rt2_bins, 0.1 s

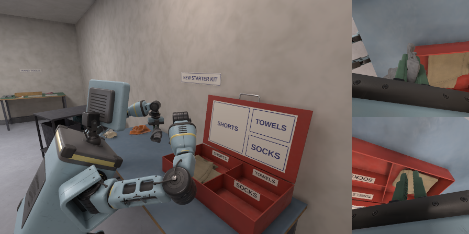R 494 -246 1143, 21 14 -97, -59 81 0, 13. L 590 195 1103, 1 -1 -100, 95 -30 1, 12. Base. Camera -24 -883 1561, 57 78 -26, 81 -59 1

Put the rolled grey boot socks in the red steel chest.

0 128 128 128 128 128 128 225 128 128 128 128 128 128 237 129 114 128
